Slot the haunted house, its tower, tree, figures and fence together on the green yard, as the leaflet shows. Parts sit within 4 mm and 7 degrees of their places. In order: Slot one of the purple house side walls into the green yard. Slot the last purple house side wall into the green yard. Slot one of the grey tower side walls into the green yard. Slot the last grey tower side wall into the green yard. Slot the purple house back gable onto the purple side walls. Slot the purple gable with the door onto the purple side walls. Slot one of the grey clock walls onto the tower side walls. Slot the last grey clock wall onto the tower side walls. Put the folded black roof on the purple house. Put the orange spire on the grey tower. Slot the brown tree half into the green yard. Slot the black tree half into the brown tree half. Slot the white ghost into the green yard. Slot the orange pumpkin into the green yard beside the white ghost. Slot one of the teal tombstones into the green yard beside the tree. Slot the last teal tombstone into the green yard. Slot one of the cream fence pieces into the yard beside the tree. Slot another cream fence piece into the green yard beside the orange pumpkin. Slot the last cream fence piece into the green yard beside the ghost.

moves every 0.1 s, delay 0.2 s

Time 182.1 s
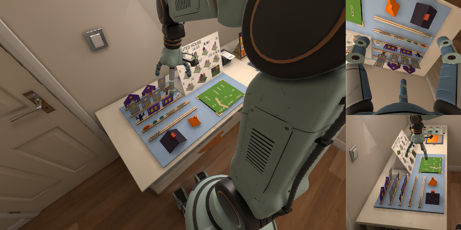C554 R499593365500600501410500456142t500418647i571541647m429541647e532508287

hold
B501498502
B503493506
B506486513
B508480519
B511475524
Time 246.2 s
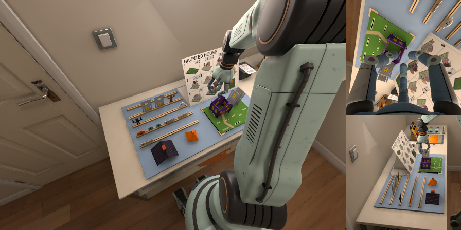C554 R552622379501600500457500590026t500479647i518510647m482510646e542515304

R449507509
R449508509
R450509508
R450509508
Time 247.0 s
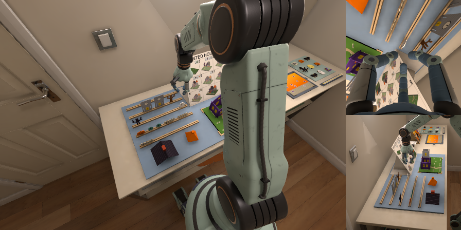C554 R507629386500600500457500590026t500479647i518510647m482510646e526524314

R451511508
R457512507
R465513506
R480512503
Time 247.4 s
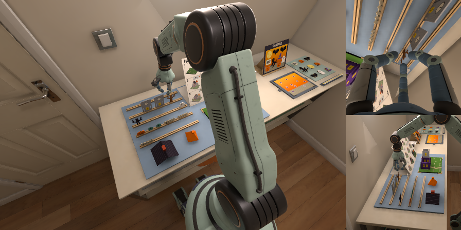C554 R485634390500600500457500590026t500479647i518510647m482510646e516533320

R493510501
R500506500
hold
hold
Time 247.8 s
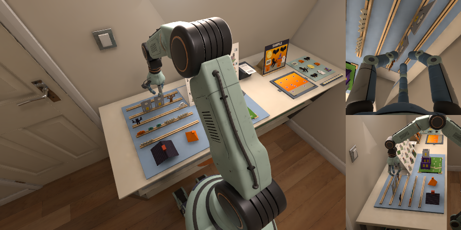C554 R478639392500600500457499590026t500479647i518510647m482510646e513536322

hold
R500507500t500506500i496497500m504497500
R500513500
R500513500t500506500i496497500m504497500
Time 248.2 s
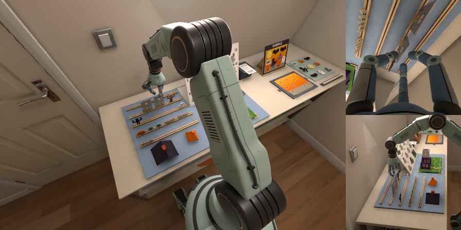C554 R478640392499600501457499590024t500480647i517510647m483510647e513537322

R500509500t500506500i495498500m505498500
R500505500t500506500i495498500m505498500
Rt500506500i495497500m505498500
Rt500506500i495497500m505497500
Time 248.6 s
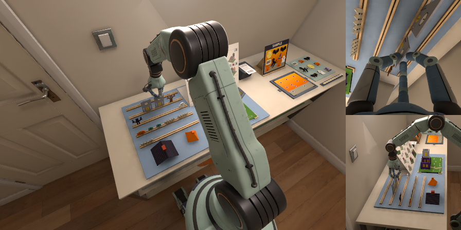C554 R478644392499600501457499590010t500489647i511507647m489507647e512538323

Rt500500499i500499499m505496499
Rm505496499
R500499500t500509496i492494496m507495496
R500492500t500522489i478487486m518488486
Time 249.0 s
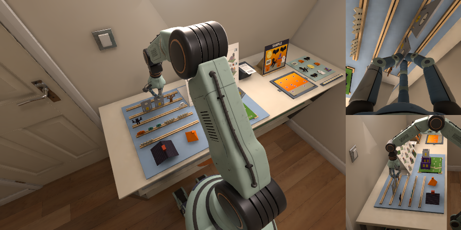C554 R478644392499600501457499590005t500489647i510506647m493505647e512538323

R501483500t500530481i469481474m528482474
R506470500t500531478i468479470m531480469
R514460498m530479470
R528459497t500529479i469480470m531480469
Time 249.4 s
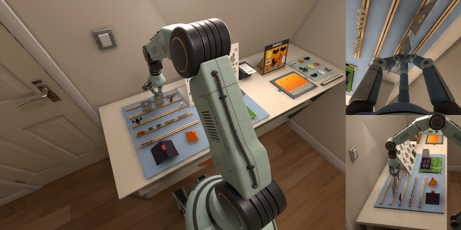C554 R479637392499600501457499590000t500493647i505505646m495505646e514535321

R539466496
R547475496
R552481496
R554487496
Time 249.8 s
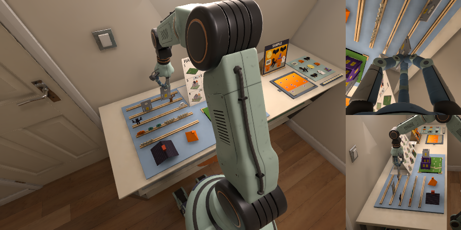C554 R495622390499600501457499590000t500493647i505505645m495505646e523525314

R554491496
R554493497
R555492499
R554492501
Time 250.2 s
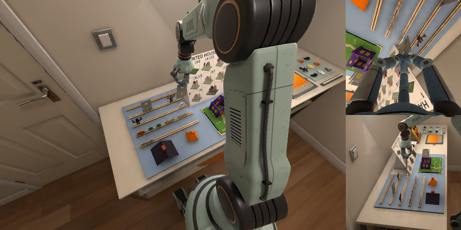C554 R519617388499600501457499590000t500493647i505505645m495505646e533519309

R555492503
R554493505
R555493507
R554492509
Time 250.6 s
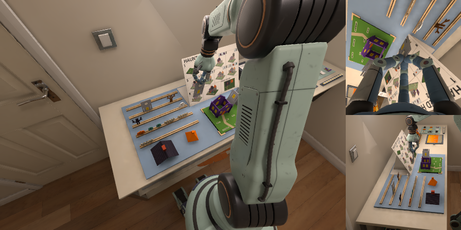C554 R543614389499600501457499590000t500493647i505505645m495505646e540517308

R554492511
R553493512
R553493513
R553494514
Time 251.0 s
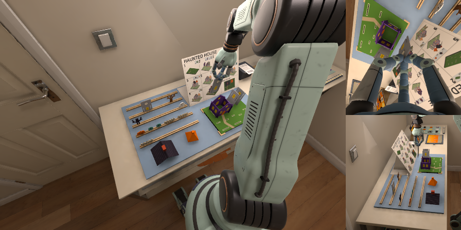C554 R567610393499600501457499590000t500493647i505505645m495505646e549520312

R552495514
R547499513
R538503510
R522508506
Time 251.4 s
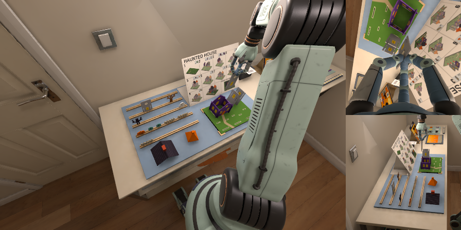C554 R589608398500600500457500590000t500493647i505505645m495505646e559526318

R507510502
R500507500
hold
hold
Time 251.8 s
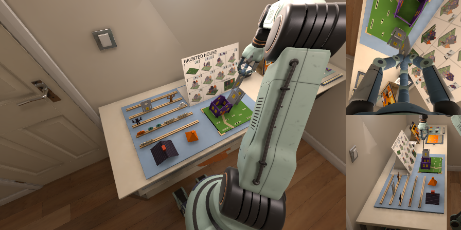C554 R595612399500600500457500590000t500493647i505505645m495505646e562529321

hold
R505504504
R510509507498500499500
R508514506
R503518503
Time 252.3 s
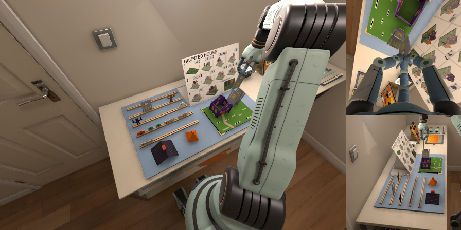C554 R597613401500600500457500590000t500493647i505505645m495505646e564532323

R500521500
R499524499
R500525500
R500522500
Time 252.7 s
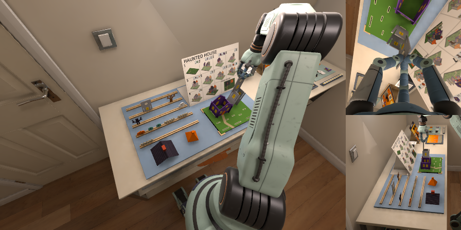C554 R598621401501600499457502590000t500493647i505505645m495505646e565535326

R498518499
R496515498
R496516498
R497519499
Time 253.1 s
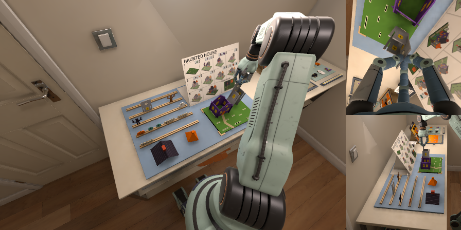C554 R597630401501600499457502590000t500493647i505505645m495505646e565537327

R499520499
R500519500
R500514500
R500509500
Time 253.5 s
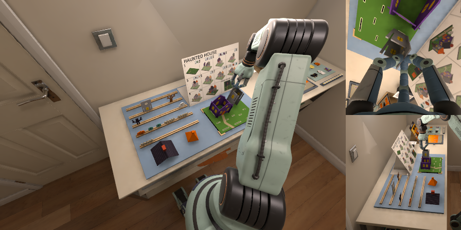C554 R596639401501600499457502590000t500493647i505505645m495505646e565539329

R500504500
hold
hold
hold
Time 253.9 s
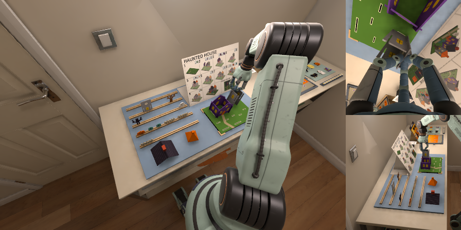C554 R596642401501600499457502590000t500493647i505505645m495505646e565540330

R500499500t500516491i483489487m518489487
R500498500t500500499i499500500m501500500
R500498500t500498500i502501500m498501500
R500497500t500496500i503502500m497502500
R500496500t500491499i508504499m492504499
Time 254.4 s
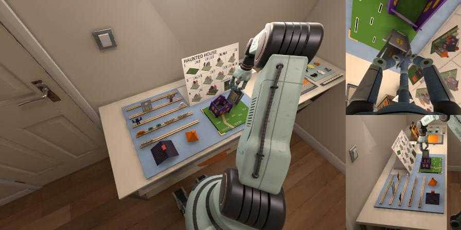C554 R596642401501600499457502590002t500491647i506506646m494506647e565540330

R500494500t500487499i510504500m490504500
R497486500t500491500
R492478499t500497500
R477474497i503500501m497500500
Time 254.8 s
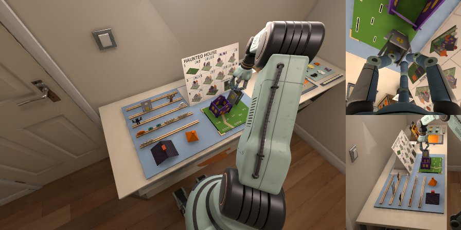C554 R596639401501600499457502590021t500480646i514510646m486510646e565538328

R462475494
R452481493
R448488493500500501500
R447494492
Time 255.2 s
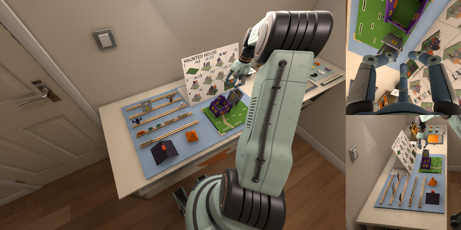C554 R584629399501600499457501590026t500479646i518510647m482510646e556530323

R447496492
R447498492
R446500492
R446502492
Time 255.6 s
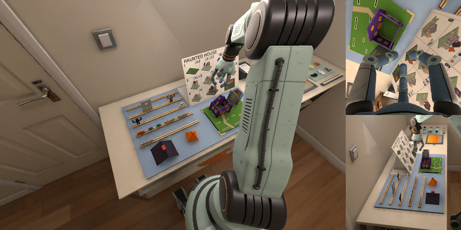C554 R561626396501600499457501590027t500479646i518510647m482510646e546525318

R448503492
R447504492
R447504492
R447504492501500501500
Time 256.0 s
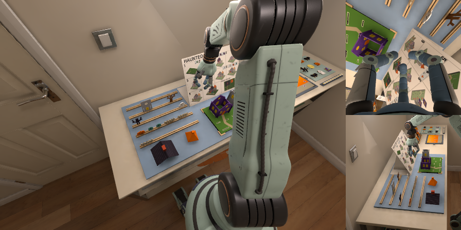C554 R537627393501600499457501590027t500479646i518510647m482510646e537524316

R447505492
R447505492
R447505493
R446506493
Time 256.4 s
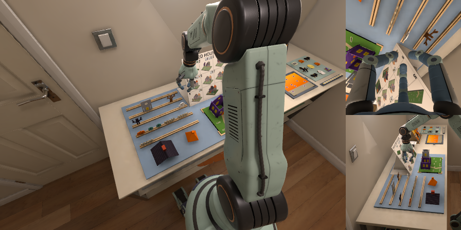C554 R514629390500600500457500590027t500479646i518510647m482510646e528524315

R447506492
R447506492
R447507492
R447507492501500500500
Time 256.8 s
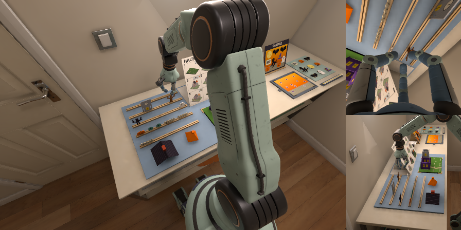C554 R490631387500600500457500590027t500479646i518510647m482510646e518528316

R448507492
R453508493
R461509495
R478510497
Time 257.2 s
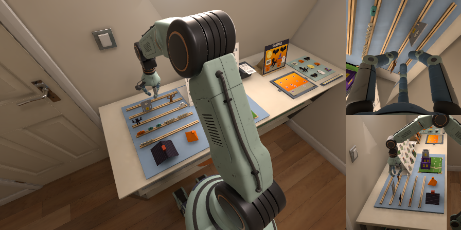C554 R467634384501600501457500590027t500479646i518510647m482510646e508534317

R493510499
R500507500
hold
hold
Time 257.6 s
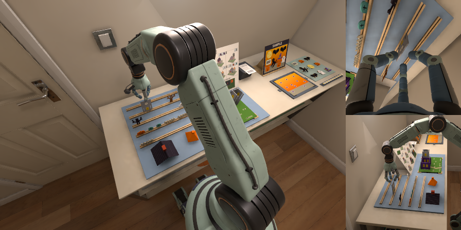C554 R459639383500600501457499590027t500479646i518510647m482510646e504538318

hold
R500507500t500505500i495498500m504498500
R500513499
R500513499t500505500i495497500m504498500
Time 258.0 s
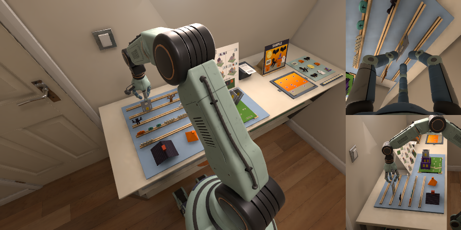C554 R459640383500600501457499590025t500480646i517510647m482510646e504538318

R500510499t500505500i495497500m504498500
R500506500t500505500i495497500m504498500
Rt500505500i495497500m504498500
Rt500505500i495497500m504497500
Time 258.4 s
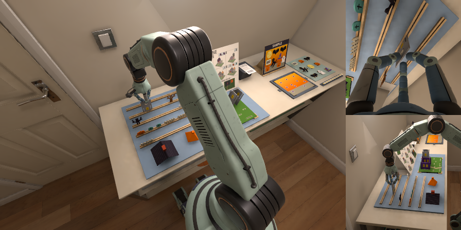C554 R459644383500600501457499590012t500487646i511507647m487507647e503540319

Rt500505500i495497499m504497500
Rt500499500i500499499m505497500
R500499500m505497499
R500493500t500502499i499498499
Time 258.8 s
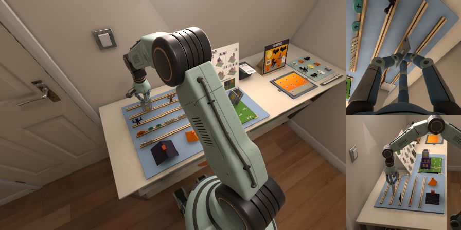C554 R459644383500600501457499590005t500489648i508506647m491506648e503540319

R501484500t500515493i485491491m512492491
R507471500t500525485i473484479m523486480
R516461500t500531479i467480469m531481470
R529461501t500529479i468480469m531481469
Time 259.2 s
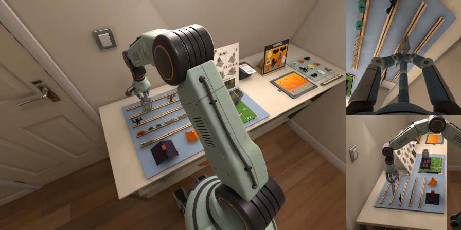C554 R460637383500600501457499590000t500491647i505504646m494504646e505536317

R540467502t500528480
R547473503m531481470
R550479504
R552483504
